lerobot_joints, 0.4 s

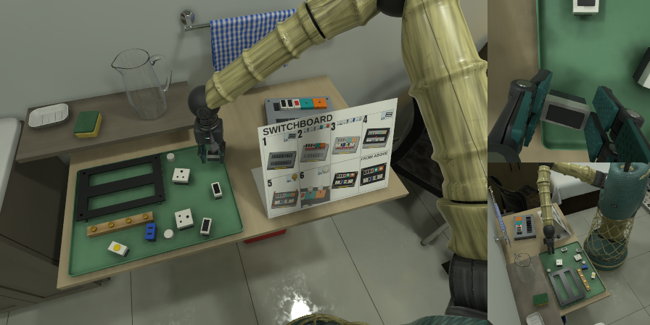R joints 130 36 23 102 -58 -49 -89, 747 -322 74, 0 0 -100, 83 56 0, 46. Torso joints 561. Base. Camera 367 64 800, 31 -47 -82, -83 -55 0
{"j1.pos": 130.4, "j2.pos": 35.6, "j3.pos": 23.1, "j4.pos": 102.1, "j5.pos": -57.9, "j6.pos": -49.5, "j7.pos": -89.1, "grip.pos": 41, "t1.pos": 560.9, "forward.pos": 0.0, "left.pos": 0.0, "turn_left.pos": 0.0}

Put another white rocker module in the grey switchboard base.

{"j1.pos": 135.2, "j2.pos": 39.5, "j3.pos": 15.6, "j4.pos": 100.9, "j5.pos": -55.0, "j6.pos": -49.6, "j7.pos": -75.4, "grip.pos": 30, "t1.pos": 561.1, "forward.pos": 0.0, "left.pos": 0.0, "turn_left.pos": 0.0}
